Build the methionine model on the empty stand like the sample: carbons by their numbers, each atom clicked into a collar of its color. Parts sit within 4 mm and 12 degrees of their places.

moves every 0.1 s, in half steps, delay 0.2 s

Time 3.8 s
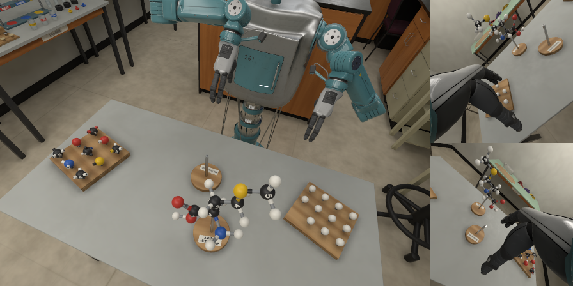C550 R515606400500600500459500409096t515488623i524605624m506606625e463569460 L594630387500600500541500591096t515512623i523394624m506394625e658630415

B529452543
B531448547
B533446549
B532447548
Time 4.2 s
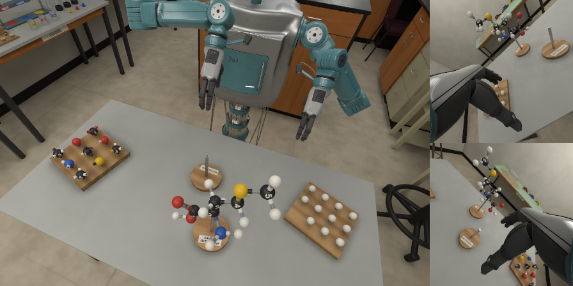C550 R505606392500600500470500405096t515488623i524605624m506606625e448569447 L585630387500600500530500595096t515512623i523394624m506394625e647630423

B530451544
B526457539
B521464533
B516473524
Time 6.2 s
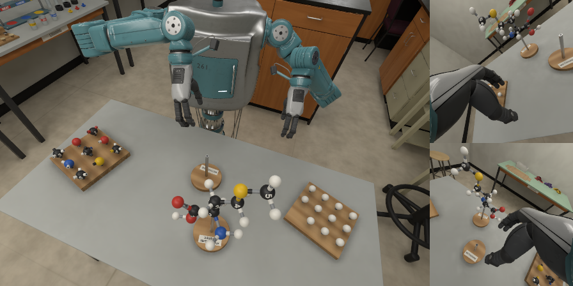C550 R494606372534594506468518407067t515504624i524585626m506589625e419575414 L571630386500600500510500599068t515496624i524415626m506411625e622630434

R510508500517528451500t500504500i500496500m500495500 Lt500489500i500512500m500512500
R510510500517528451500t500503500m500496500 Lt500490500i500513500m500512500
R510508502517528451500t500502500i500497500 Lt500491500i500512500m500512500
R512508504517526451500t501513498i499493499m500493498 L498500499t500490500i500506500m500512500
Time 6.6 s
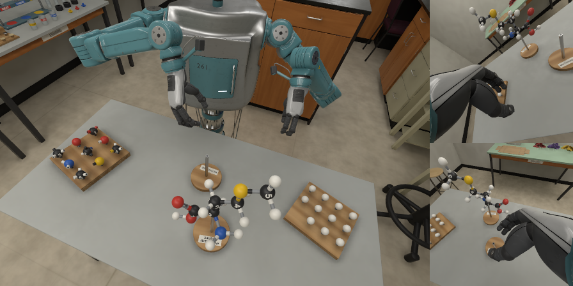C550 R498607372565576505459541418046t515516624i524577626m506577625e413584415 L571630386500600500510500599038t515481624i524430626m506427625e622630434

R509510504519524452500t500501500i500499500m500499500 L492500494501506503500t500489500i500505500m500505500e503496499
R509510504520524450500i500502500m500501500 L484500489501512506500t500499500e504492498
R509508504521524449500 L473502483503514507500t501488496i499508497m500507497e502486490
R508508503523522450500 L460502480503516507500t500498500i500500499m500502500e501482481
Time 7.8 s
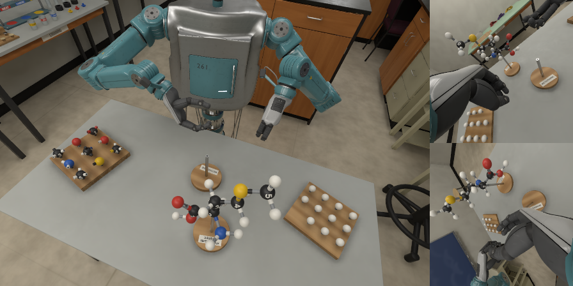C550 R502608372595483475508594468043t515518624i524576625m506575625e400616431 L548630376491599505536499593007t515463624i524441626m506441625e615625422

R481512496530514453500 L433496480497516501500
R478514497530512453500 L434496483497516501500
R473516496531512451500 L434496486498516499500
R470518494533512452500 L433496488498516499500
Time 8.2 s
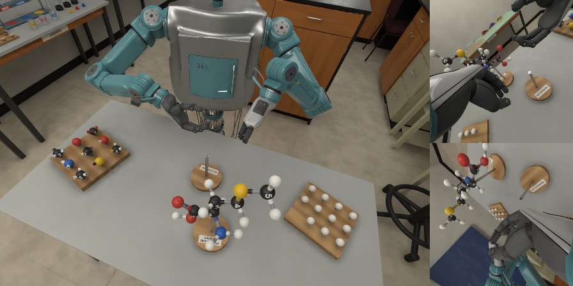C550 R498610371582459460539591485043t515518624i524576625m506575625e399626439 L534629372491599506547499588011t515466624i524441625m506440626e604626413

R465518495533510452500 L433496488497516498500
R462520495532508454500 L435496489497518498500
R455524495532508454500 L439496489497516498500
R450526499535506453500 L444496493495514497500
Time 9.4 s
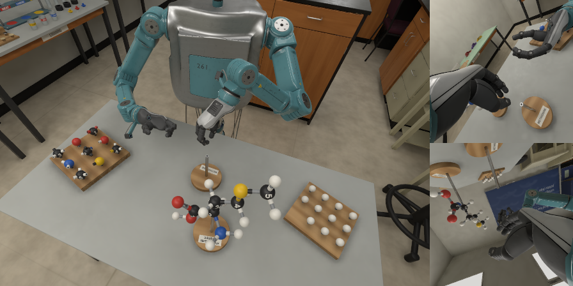C550 R463627370519457412598510516043t515518624i524576625m506575625e407651474 L505628368500600500571500570011t515467624i524440625m506440626e580620401

R407544526538502456500
R403544528538502456500
R400544533540504457500
R396544538540504460500
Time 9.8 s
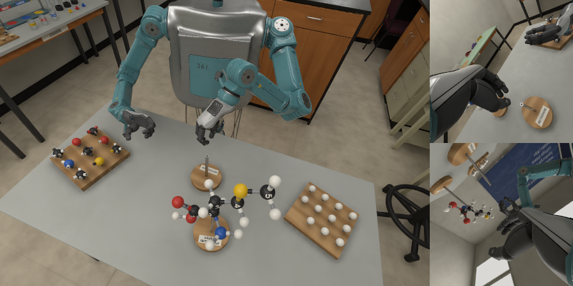C550 R444636374507478403596474513043t515518624i524576625m506575625e407651487 L505628367500600500571500570011t515467624i524440625m506440626e580620401

R392544540542504461500
R391544541543504462500
R390544543546504466500
R391544541549504471500
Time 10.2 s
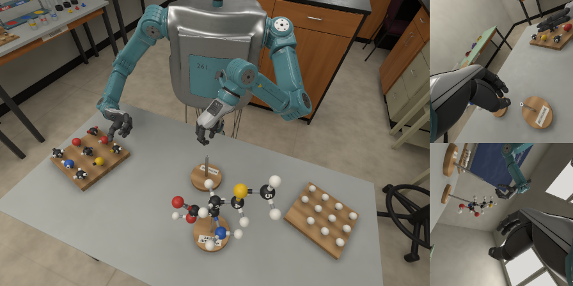C550 R421647382502507400583445498043t515518624i524576625m506575625e401645499 L505628368500600500571500570011t515467624i524440625m506440626e580620401

R396544538553504476500
R402544532556502483500
R416544522555502492500
R430544513551500496500
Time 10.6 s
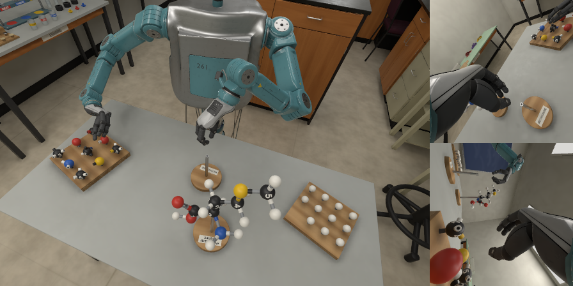C550 R399657391505541409570434474043t515518624i524576625m506575625e390630506 L505628368500600500571500570011t515467624i524440625m506440626e580620401

R450540502545500502500
R467534494537500503500
R482528490523500502500
R492520490512500501500
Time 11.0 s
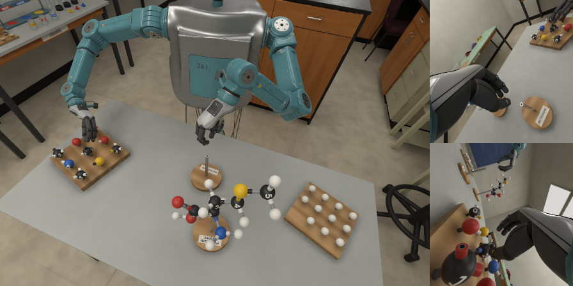C550 R386667394506570429569446453043t515518624i524576625m506575625e380612499 L505628367500600500571500570011t515467624i524440625m506440626e580620401

R497512493
hold
hold
hold
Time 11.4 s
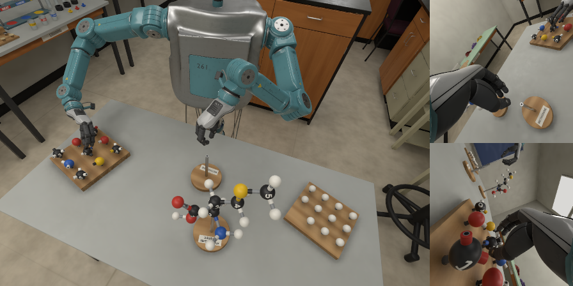C550 R384671393506575435569450448043t515518624i524576625m506575625e377609493 L505628367500600500571500570011t515467624i524440625m506440626e580620401

hold
R501502498
R501504496
hold
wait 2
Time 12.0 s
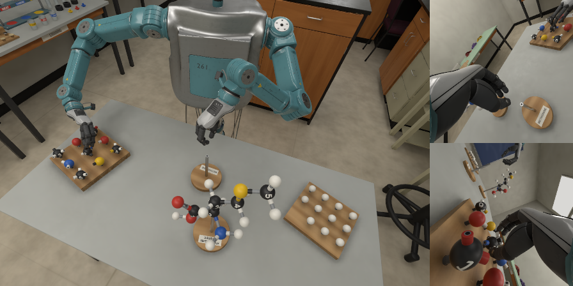C550 R385671393506575435569450448043t515518624i524576625m506575625e377609493 L505628368500600500571500570011t515467624i524440625m506440626e580620401

R500508493
R499516487502500501500
R500520483
R501520484
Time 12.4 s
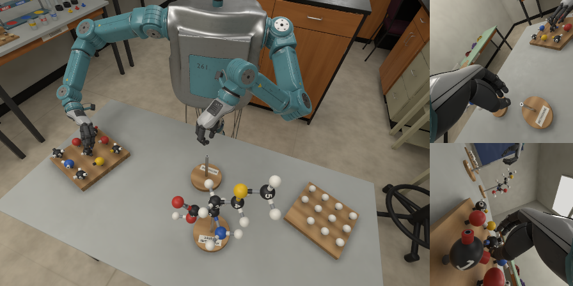C550 R384672392506575435569450448043t515518624i524576625m506575625e378610492 L505628368500600500571500570011t515467624i524440625m506440626e580620401

R504514488
hold
hold
hold
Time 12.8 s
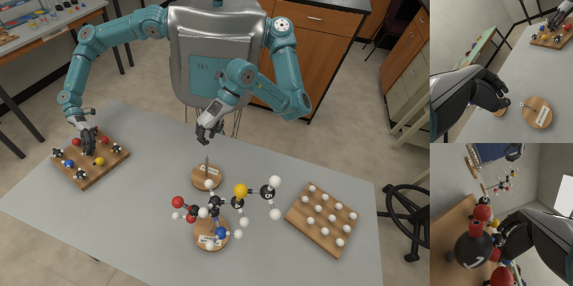C550 R385676389505576435570451448043t515518624i524576625m506575625e379614489 L505628367500600500571500570011t515467624i524440625m506440626e580620401

R498502499t500506500i500495500m500495500
R499504497m500490500
Ri500495500m500496500
Rt500504500i500495500m500495500
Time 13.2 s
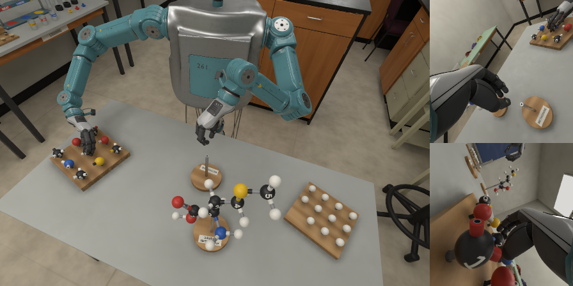C550 R385676389505576435570451448038t515520624i524573626m506573625e379615489 L505628367500600500571500570011t515467624i524440625m506440626e580620401

R500500500t500500499i500499500m501500500
Rt500504499i500499499m500497499
Rt500505499i500499499
Rm500497499
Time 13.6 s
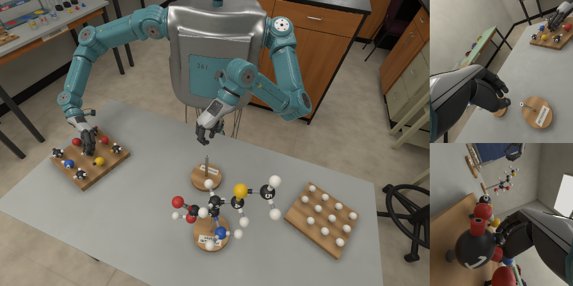C550 R385676388505576435570451448031t515523624i524569626m507569625e379615489 L505628368500600500571500570011t515467624i524440625m506440626e580620401

Ri500498500
Rt500505499
Rm500497499
hold
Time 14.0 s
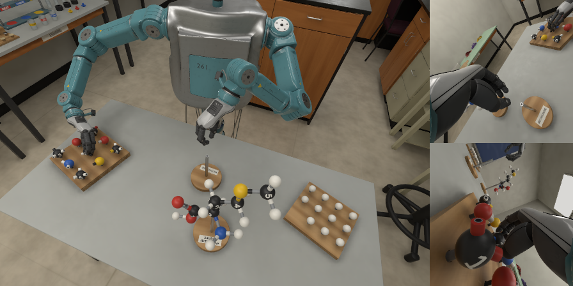C550 R385676388505576435570451448029t515524624i524569625m507568625e379615489 L505628367500600500571500570011t515467624i524440625m506440626e580620401

Rt500506499m500496499
R500488500 L508500498
R500464500i499497499 L523500499
R513448499497504498500 L536500498
R533444498492510494500 L541500497
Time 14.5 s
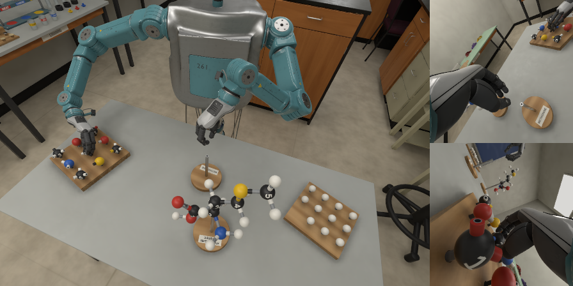C550 R385676388505576435570451448029t515524624i524569625m507568625e379614489 L505628367500600500571500570011t515467624i524440625m506440626e580620401

R562448492490514490500t500507499i500498500 L547500496
R594450480489516488500 L551500496
R619452468490514486500 L555500494
R628456462492510487500 L558500494
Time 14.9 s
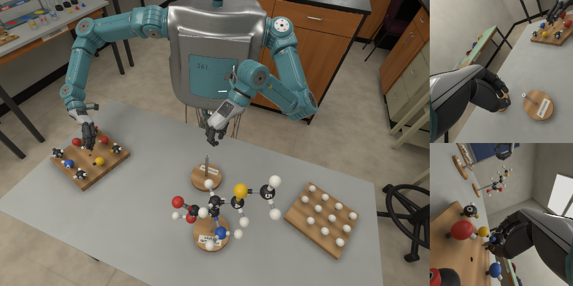C550 R391665387504573432565446446029t515524624i523568625m507568625e378609494 L513628367500600500571500570011t515467624i524440625m506440626e587621403

R631458459495506487500 L555500494
R632460457498504489500 L549500495
R633460459500500490500 L545500495
R632460460500496493500 L542500495
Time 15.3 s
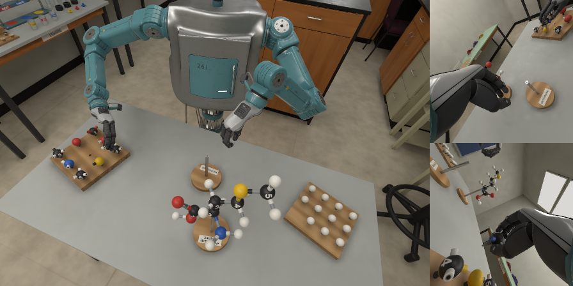C550 R417655380504569428554437444029t515525624i524568625m507568625e381619494 L525628366500600500571500570011t515467624i524440625m506440626e596621406

R633460463502494494500 L537500496
R634460469503492495500 L533500498
R635458474504488498500 L524500497
R634456479503486499500 L514500497
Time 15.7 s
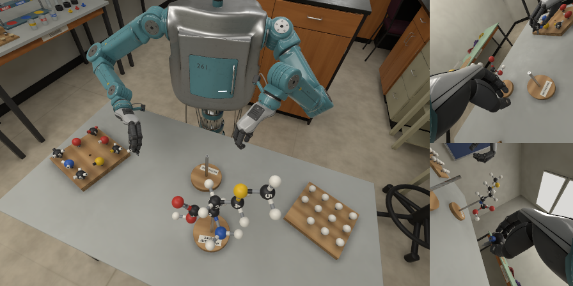C550 R444647371509569428551435444029t515525624i524568625m507568625e386630478 L534628365500600500571500570011t515467624i524440625m506440626e602621409

R635456484504482501500
R636458490505478503500
R633462497505474511500
R629470504504470515500
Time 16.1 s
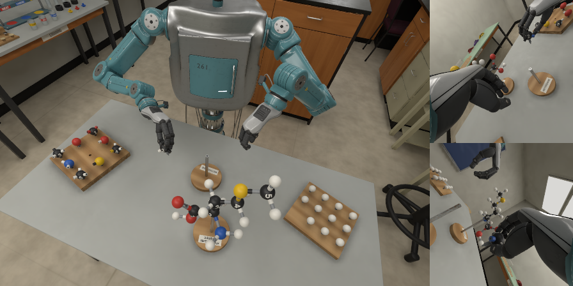C550 R473638367516571431556436447029t515525624i524568625m507568625e397638457 L537628364500600500571500570011t515467624i524440625m506440626e605621411

R605486510502468518500
R571506510501470520500
R537524506501476516500
R515538503500484510500
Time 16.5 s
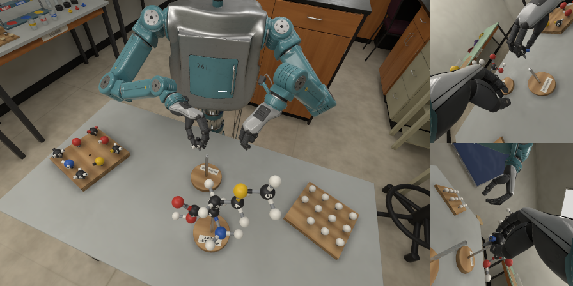C550 R499632367522575437572444458029t515525624i524568625m507568625e410635437 L537628364500600500571500570011t515467624i524440625m506440626e605621411

R504536501499490504500
R500522500
hold
hold
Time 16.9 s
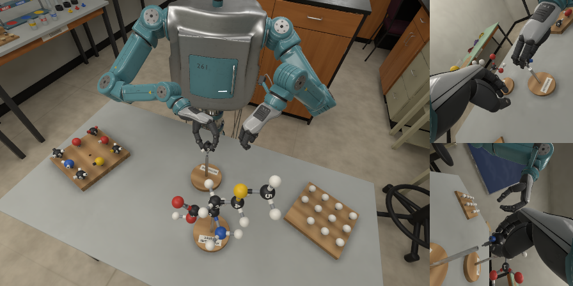C550 R504639368523577440581451468029t515525624i524568625m507568625e411633434 L537628364500600500571500570011t515467624i524440625m506440626e605621411

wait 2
R497502501
R497504501
R498506499497500501500
hold
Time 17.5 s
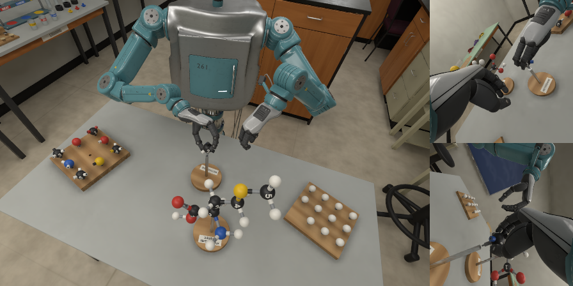C550 R504640368523577440581451469029t515525624i524568625m507568625e410633434 L537628364500600500571500570011t515467624i524440625m506440626e605621411

R500506500500500500500
R500506500
R500508500t501507499i500497499m499496499
R500510500
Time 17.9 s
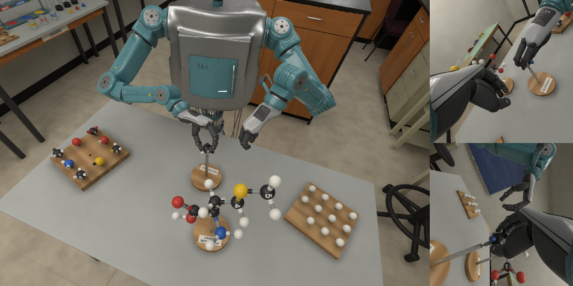C550 R504641368523576439581451469029t515525624i524568625m507568625e410634435 L537628364500600500571500570011t515467624i524440625m506440626e605621411

hold
hold
hold
hold
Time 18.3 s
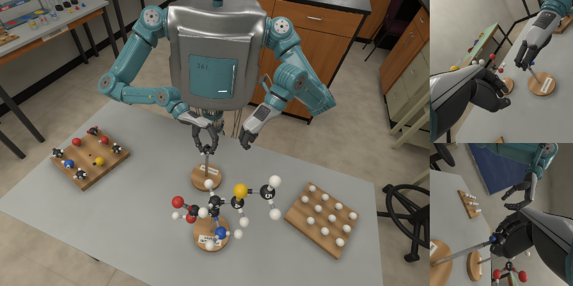C550 R504642368523576440581450469028t516525624i524568625m506568625e410634435 L537628364500600500571500570011t515467624i524440625m506440626e605621411

hold
Rt500503500i500499500m500498500
Rt500499500i500499500m500499500
Ri500501500m500501500
Rt500498500i500502500m500502500
Rt500498500i500503500m500503500
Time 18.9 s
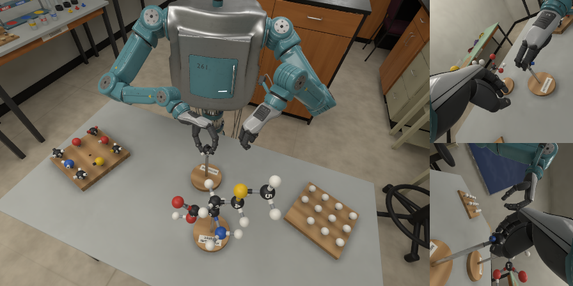C550 R504642368523576440581451469030t516524625i524569625m506568626e410634435 L537628364500600500571500570011t515467624i524440625m506440626e605621411

Rt500497500i500503500m500503500
Rt500495500i500505500m500505500
hold
hold
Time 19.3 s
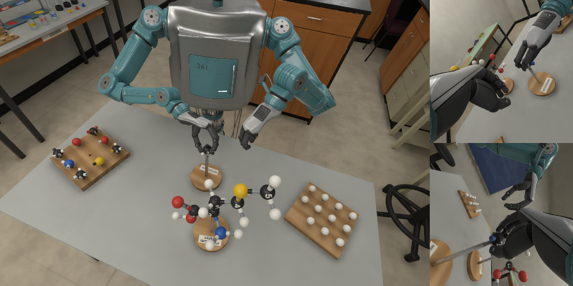C550 R504643368523576440581451469036t515521625i524572625m506572626e410634435 L537628364500600500571500570011t515467624i524440625m506440626e605621411

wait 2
Rm501501500
R498494506
R495484514
R493476517
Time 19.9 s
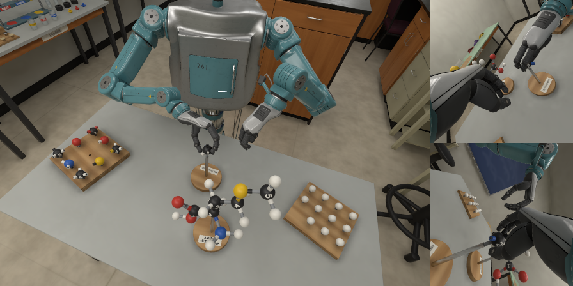C550 R504642368523576440581451469043t515518625i524575625m506576626e410634435 L537628364500600500571500570011t515467624i524440625m506440626e605621411

R493472517500502500500e490488498
R496468509499508497500e501496496 L493500500500502500500
R501462498499518494500e520508492 L480498501502504501500
R502454487501526491500 L468496500502506501500
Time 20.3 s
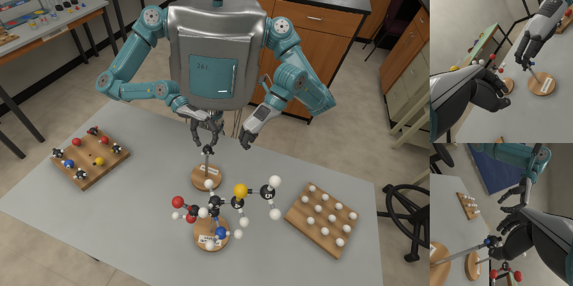C550 R503637371523576439581450468043t515518625i524575625m507576626e408633436 L537628364500600500571500570011t515467624i524440625m506440626e605621411

R496446478504534488500 L461494500501506503500
R482438470506540487500 L457496499499506502500
R460432463515548486500 L453496501500506500500
R430436461524550487500 L449496504500508500500
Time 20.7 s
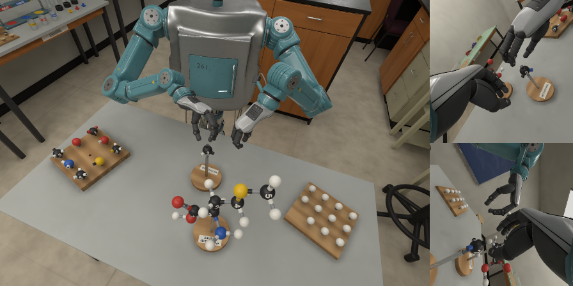C550 R502627368516576437569446452043t515518625i524575625m507576626e414635433 L530627364499600501574500567011t515467624i524440625m506440626e601621408

R400448462531548490500 L444496503500508500500
R376468472536540491500 L443500505500506500500
R361488486536532493500 L447502507500506500500
R355506502535524495500 L452502506500506500500
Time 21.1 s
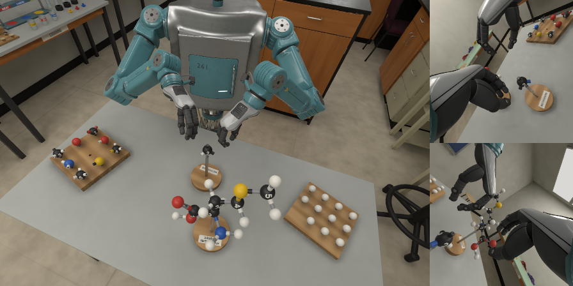C550 R485615361502586448543452423043t515518625i524575625m507576626e419630426 L519626365499600501577500563011t515467624i524440625m506440626e593620404

R358520516532516496500 L459504506500506500500
R360532527529510496500 L464508507500506500500
R365538538525504495500 L467510506498506499500
R370542546522500496500 L472512505498504499500
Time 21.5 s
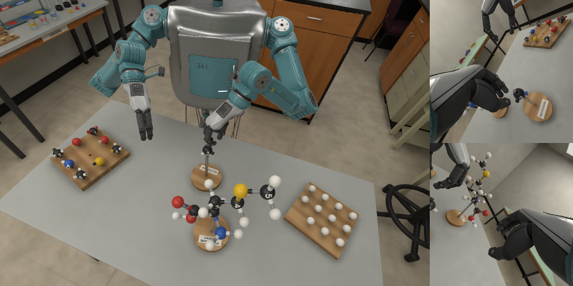C550 R455618363500596471528472408043t515517625i524575625m507576626e406625432 L510627366500600501580500560011t515467624i524440625m506440626e585620402

R375548554520498499500 L481516504498504499500
R379552562519496501500 L489522502
R384554568516494501500 L496522502
R390558575515490503500 L499516502
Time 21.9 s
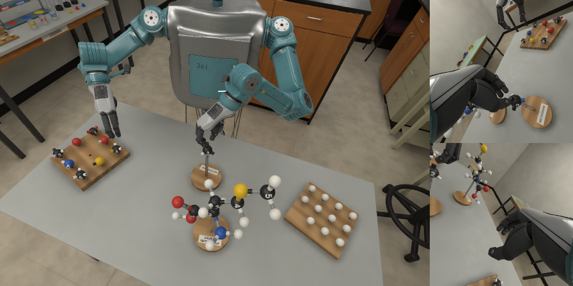C550 R428627374502599486528486405043t515517625i524575625m507576626e390624451 L505630367501600500582499557011t515467624i524440625m506440626e581620402

R397562579513488506500e477490611 L500508500
R403566584511486512500e499516599
R408574587510486517500e515534591
R420582588507484525500
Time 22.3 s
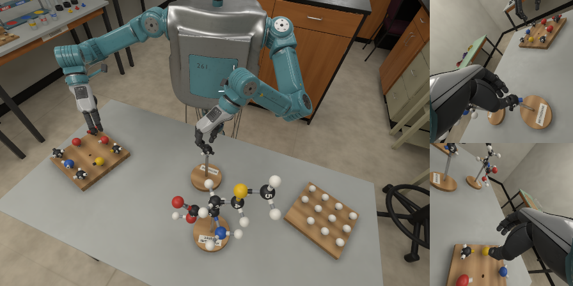C550 R405639390500600495535495406043t515517625i524575625m507576626e381620476 L504633367500600500582500557011t515467624i524440625m506440626e581622403

R434590585506482533500
R450586572505484538500
R469574552505490538500
R484562533504494532500
